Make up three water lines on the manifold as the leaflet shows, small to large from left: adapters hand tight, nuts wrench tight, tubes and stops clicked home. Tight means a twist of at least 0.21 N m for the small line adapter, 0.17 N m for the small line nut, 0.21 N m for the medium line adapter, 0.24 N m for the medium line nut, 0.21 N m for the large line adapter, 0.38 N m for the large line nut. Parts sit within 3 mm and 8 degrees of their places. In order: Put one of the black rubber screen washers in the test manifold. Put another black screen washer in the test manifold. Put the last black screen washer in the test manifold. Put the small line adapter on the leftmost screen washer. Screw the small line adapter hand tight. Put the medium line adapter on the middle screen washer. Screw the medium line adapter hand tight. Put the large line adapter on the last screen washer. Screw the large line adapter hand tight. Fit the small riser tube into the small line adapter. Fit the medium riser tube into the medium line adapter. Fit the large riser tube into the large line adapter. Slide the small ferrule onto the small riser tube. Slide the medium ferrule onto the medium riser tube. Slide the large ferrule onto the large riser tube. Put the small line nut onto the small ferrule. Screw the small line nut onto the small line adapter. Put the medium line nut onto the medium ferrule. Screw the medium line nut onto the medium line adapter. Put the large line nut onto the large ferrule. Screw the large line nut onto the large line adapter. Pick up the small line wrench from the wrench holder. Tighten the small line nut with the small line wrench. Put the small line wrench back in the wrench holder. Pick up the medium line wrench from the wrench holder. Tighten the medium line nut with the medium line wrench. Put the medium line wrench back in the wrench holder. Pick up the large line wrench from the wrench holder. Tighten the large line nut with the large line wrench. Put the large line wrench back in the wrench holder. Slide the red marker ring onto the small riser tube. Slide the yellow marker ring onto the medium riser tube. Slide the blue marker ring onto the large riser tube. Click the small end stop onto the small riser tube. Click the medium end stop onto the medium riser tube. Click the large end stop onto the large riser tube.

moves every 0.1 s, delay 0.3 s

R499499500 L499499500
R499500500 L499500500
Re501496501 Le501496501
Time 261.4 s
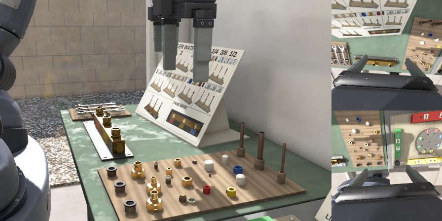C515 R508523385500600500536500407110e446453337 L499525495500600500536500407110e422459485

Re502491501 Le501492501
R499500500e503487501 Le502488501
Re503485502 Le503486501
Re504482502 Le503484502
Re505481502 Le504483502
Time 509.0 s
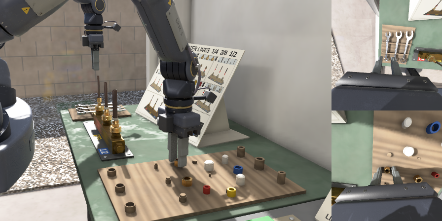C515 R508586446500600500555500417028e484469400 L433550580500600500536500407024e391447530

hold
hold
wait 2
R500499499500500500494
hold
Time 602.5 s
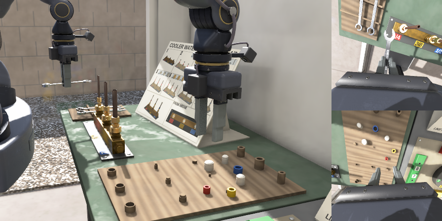C515 R522557411500600500559500419036e470452376 L421557524500600499556500417010e374435511

L510518481
L510513494
L509508504
L505504507
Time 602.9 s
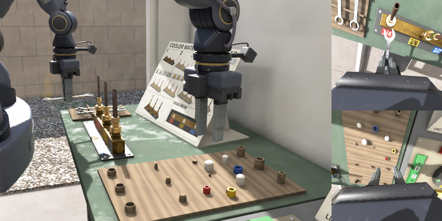C515 R522557411500600500559500419036e470452376 L425566513500600500556500417010e388437514

L502501505
L501499503
L501499503
L501499501
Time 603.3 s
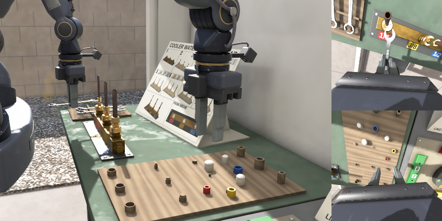C515 R522557411500600500559500419036e470452376 L428569514500600499557500418010e396439515

L502499499500499500500
L504499497500494500500
L506499495500490500500
L507499493500487499500
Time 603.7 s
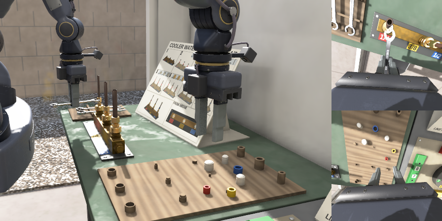C515 R522557411500600500559500419036e470452376 L429569514500600500557500418010e396439516

L507500493500487499500
L507499493500487500500
L507499494500488500500
L504499498500493499500
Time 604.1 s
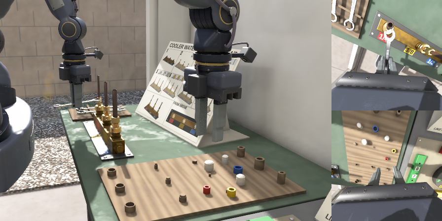C515 R522557411500600500559500419036e470452376 L432569513500600500570500428010e399439514

L501499501500498499500
L500499502
hold
L499500500
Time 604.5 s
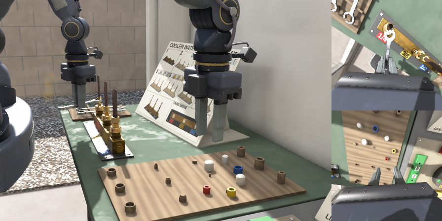C515 R522557411500600500559500419036e470452376 L434569511500600500579500439010e401439512

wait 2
L500499501500501500500
L500499503
L500499504500502500500
L499499504500503500500
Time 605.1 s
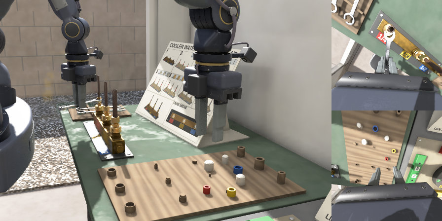C515 R522557411500600500559500419036e470452376 L434569511500600500579500439010e401439512

L497499505500507500500
L495499506500511500500
L494500506500514500500
L494500506500514500500
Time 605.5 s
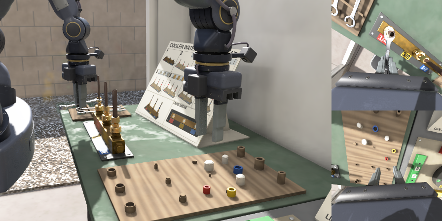C515 R522557411500600500559500419036e470452376 L434569513500600500578500437010e401439513

L494499507500514500500
L495499507500514500500
L497500504501509500500
hold
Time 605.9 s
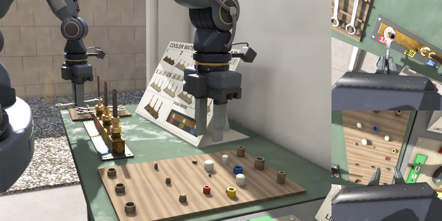C515 R522557411500600500559500419036e470452376 L432569516500600499565500424010e398440516

L500499500
hold
L499499501500502500500
L498499504500507499500
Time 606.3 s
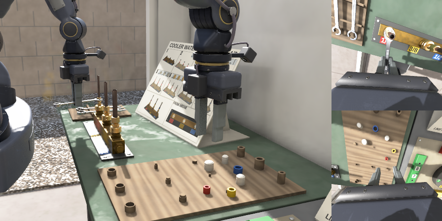C515 R522557411500600500559500419036e470452376 L431569517500600500555500416010e397440517

L496499507500513499500
L495499509500517500500
L496499509500516500500
L498500506501510500500
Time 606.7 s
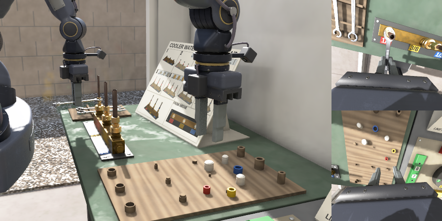C515 R522557411500600500559500419036e470452376 L430569518500600500549500413010e396440517

L499500502501504500500
hold
hold
L500499498500497500500
